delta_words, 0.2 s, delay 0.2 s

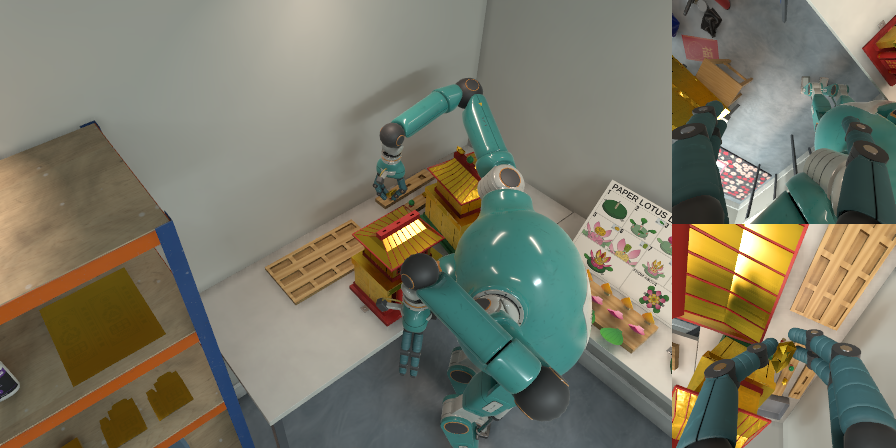R 106 1218 1335, -1 100 1, -89 -2 46, 12, tips 0 -15 145, 12 13 146, -12 15 147. L 115 1068 693, 0 100 0, 27 0 96, 126, tips 0 75 145, 12 -74 147, -12 -74 147. Base. Camera 2268, -4 71 71, 100 5 0

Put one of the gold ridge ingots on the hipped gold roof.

R left 18 up 43 near 93 cw 1 close 4t500502499i500500500m500496499 L right 0 B500500500
